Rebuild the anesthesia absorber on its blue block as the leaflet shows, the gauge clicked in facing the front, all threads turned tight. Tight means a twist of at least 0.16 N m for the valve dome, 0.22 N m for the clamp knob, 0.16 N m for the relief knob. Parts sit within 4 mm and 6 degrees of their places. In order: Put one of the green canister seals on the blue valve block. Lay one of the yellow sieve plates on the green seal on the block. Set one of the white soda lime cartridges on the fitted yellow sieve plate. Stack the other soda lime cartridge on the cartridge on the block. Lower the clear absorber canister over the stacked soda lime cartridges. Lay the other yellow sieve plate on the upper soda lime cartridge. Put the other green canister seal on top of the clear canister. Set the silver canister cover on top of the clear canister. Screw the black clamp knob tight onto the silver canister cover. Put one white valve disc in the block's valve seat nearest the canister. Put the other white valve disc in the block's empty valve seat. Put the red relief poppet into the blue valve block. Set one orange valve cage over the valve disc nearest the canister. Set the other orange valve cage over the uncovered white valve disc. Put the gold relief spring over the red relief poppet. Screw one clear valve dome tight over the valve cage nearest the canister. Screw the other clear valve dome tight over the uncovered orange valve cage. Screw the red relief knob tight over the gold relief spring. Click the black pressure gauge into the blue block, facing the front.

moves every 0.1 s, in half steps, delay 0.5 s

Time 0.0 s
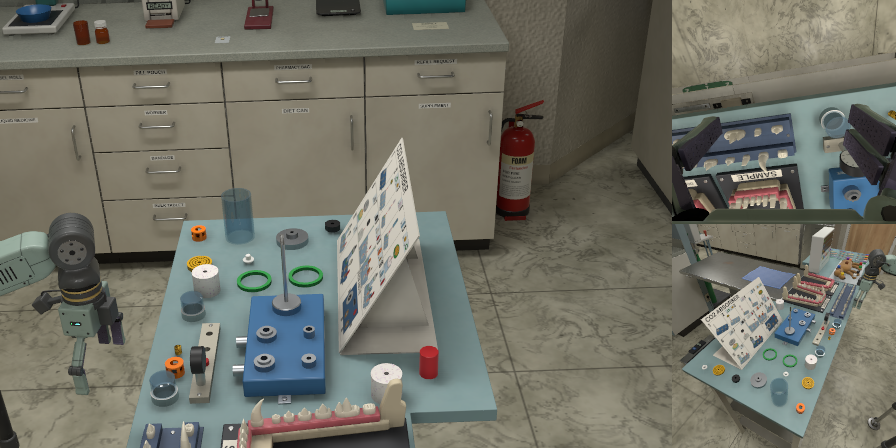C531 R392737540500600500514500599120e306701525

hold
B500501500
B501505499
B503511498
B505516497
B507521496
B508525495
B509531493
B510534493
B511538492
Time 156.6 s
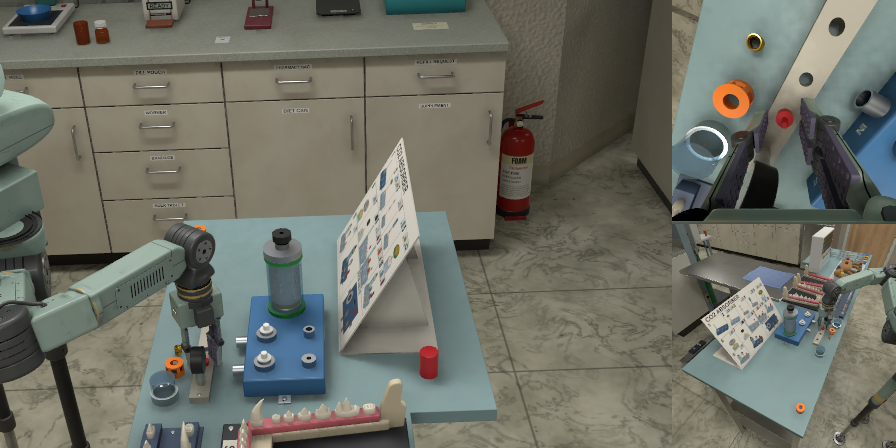C531 R427766582499600500588500548034e369703513

hold
hold
hold
hold
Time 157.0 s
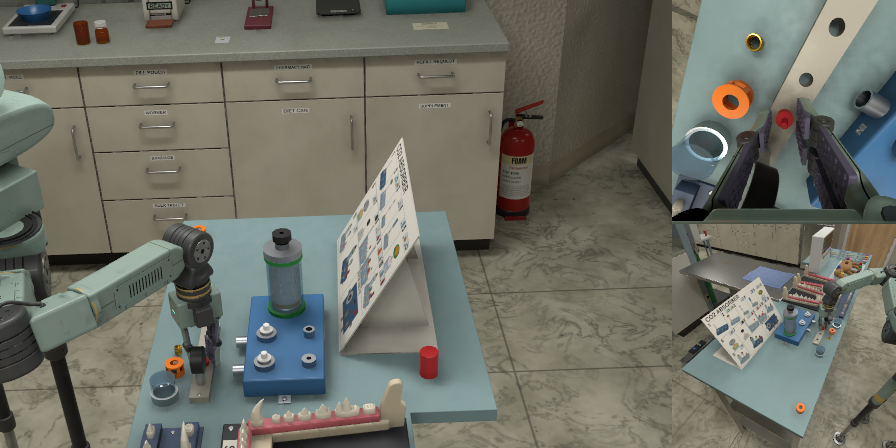C531 R427766582501600500588499548022e368703513

R502482501
R509462502
R531442506
R560430507
R588432504
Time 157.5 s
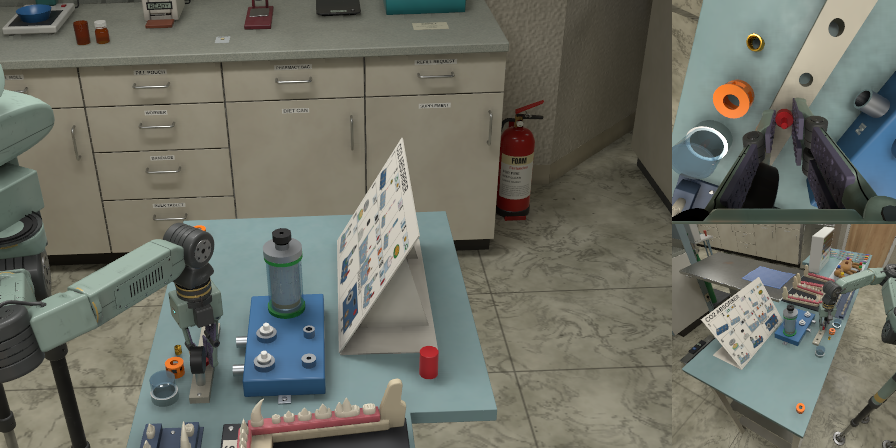C531 R427766582500600500588500548017e368703513

R600446493
R611462479
R616478470
R612492465
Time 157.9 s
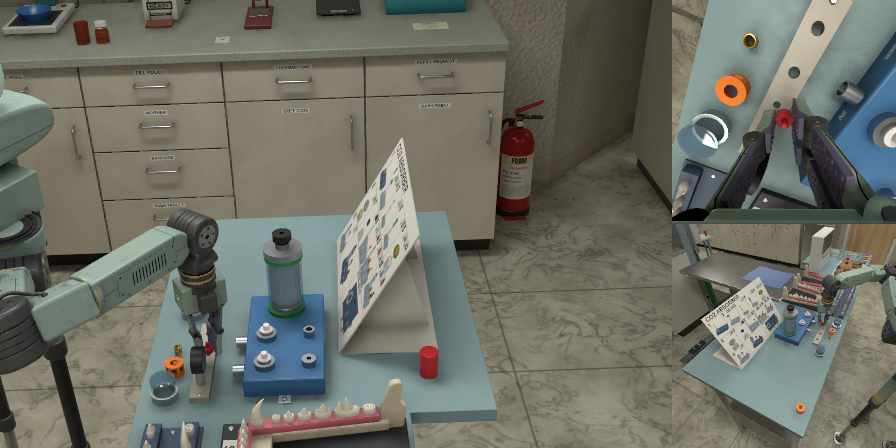C531 R429759582500600500588500548017e370700514

R607502461
R591512466
R573520473
R543526483
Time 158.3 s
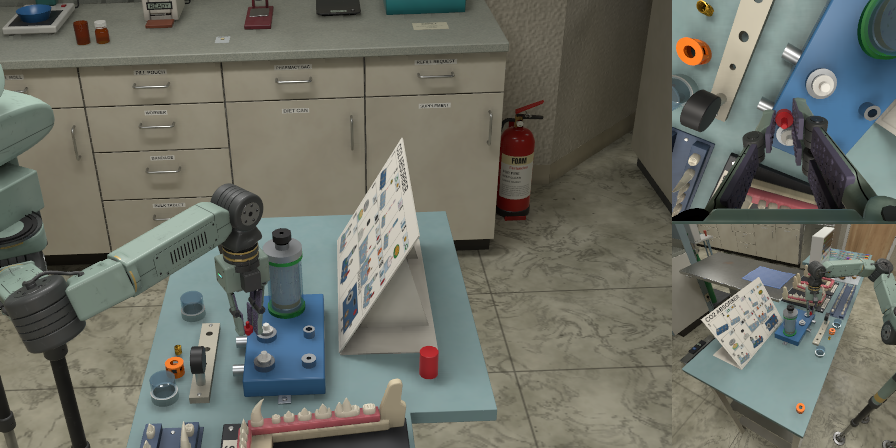C531 R452747581499600501588500548017e383696521

R519528492
R505518496
hold
hold
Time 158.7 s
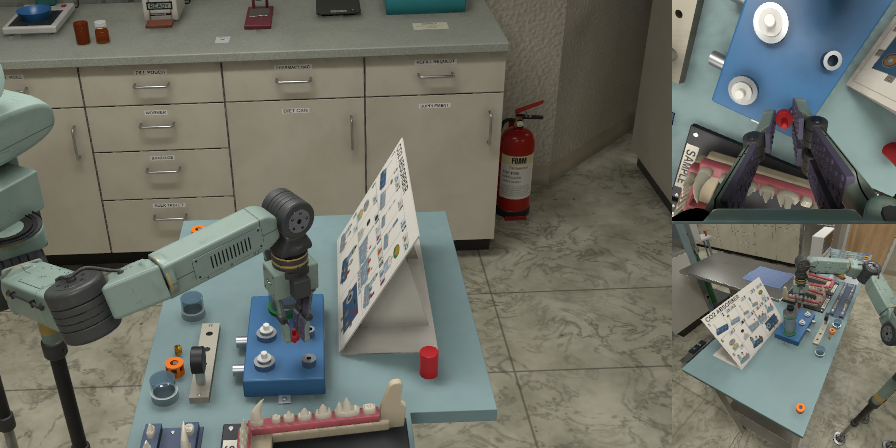C531 R473747574499600501588501548017e395699528

R500502500
R501506498
R501508498
R500510500
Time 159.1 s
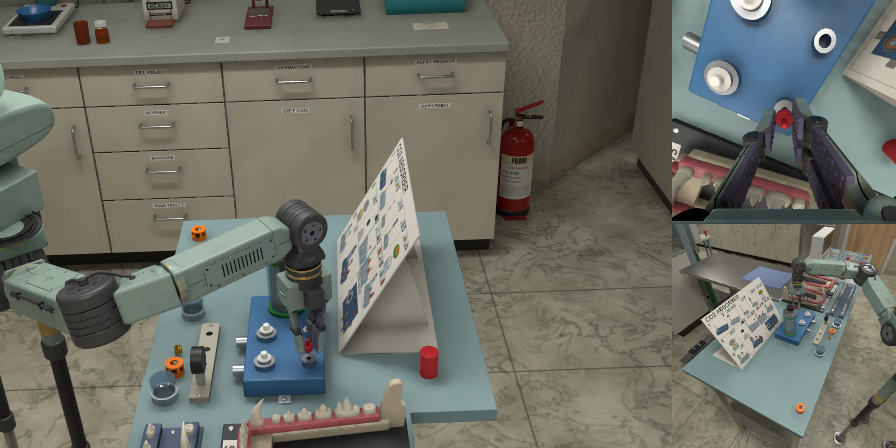C531 R477751572500600500588500548017e398701530

R500510500
R500510500
R500510500
R500508500
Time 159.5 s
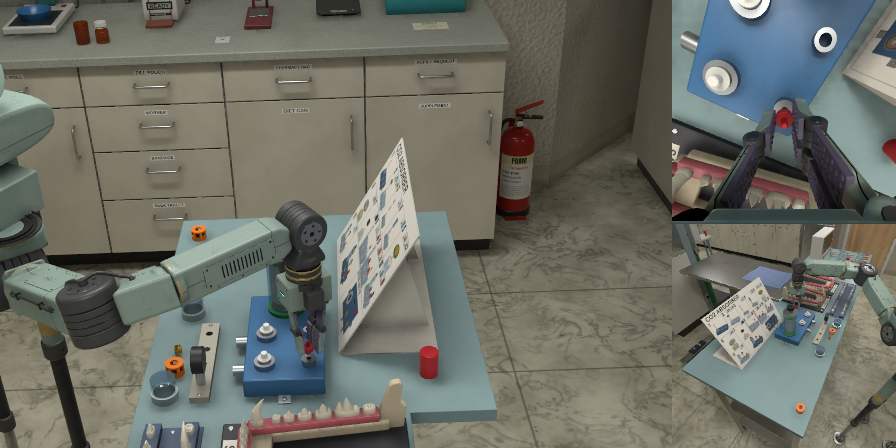C531 R477752572500600500588500548017e398702530

R500508500
R500510500
R500510500
hold
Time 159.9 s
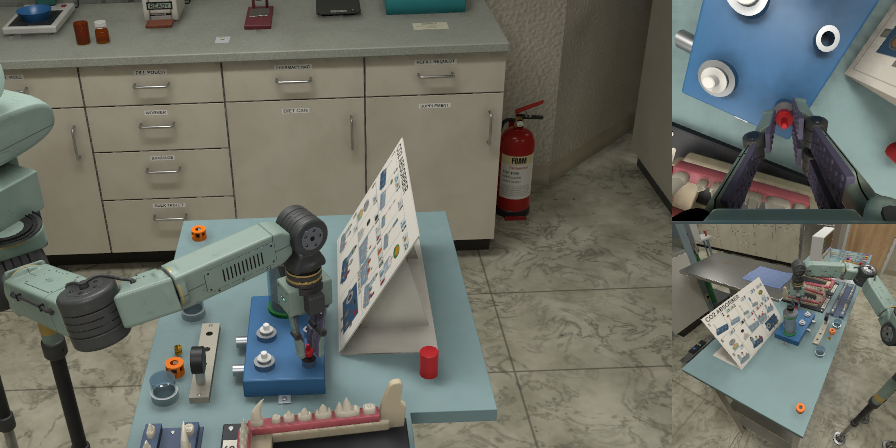C531 R477754572500600500588500548017e398703530

hold
R500502500500500500511
hold
hold
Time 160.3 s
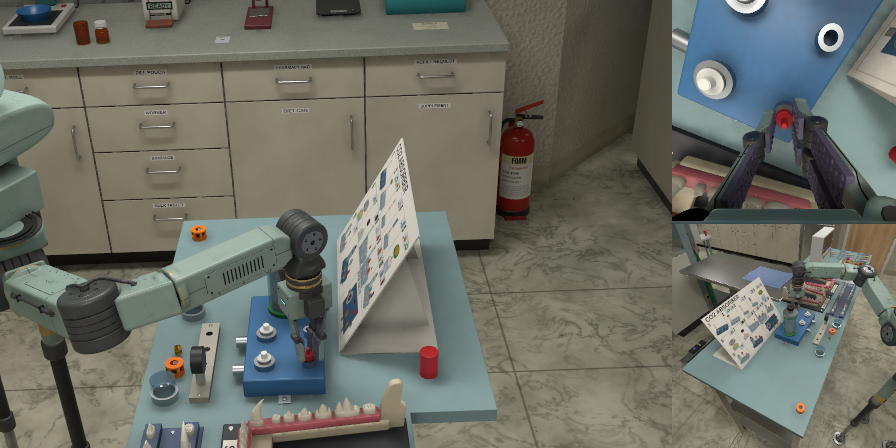C531 R477756572500600500588500548017e398704529

hold
R500496500
R500478500
R498458503
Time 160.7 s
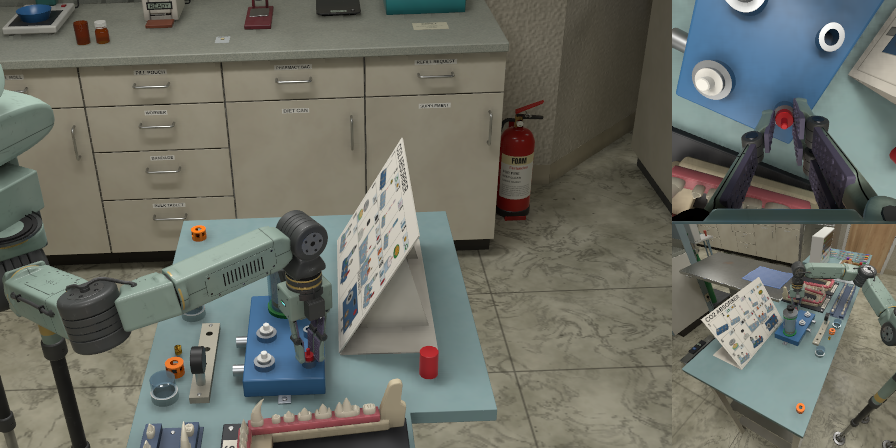C531 R477757572500600500588500548022e398704529

R484446515
R461446531
R433454552
R410458570500500500507
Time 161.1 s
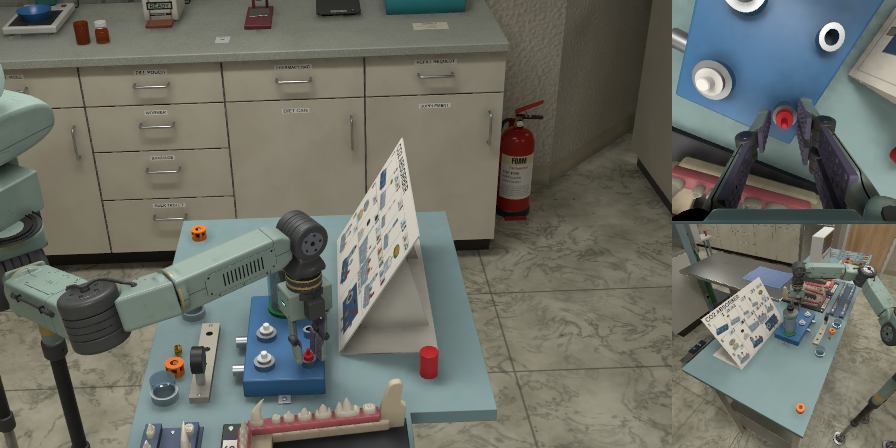C531 R477756572500600500588500548028e398704529

R401464581
R401468588
R406478597
R413486605e521498516
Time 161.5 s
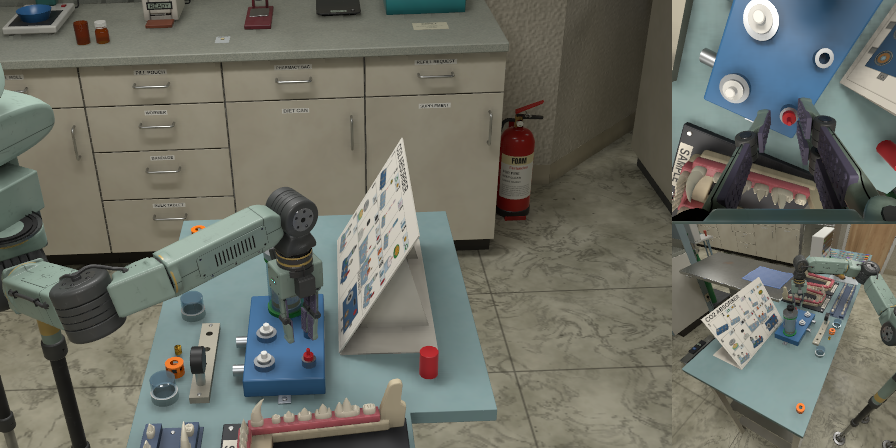C531 R472745576500600500588500548028e396699530

R424496613
R432506619502500504507e552496544
R444512621e568508559
R451518628502500501500e576510572
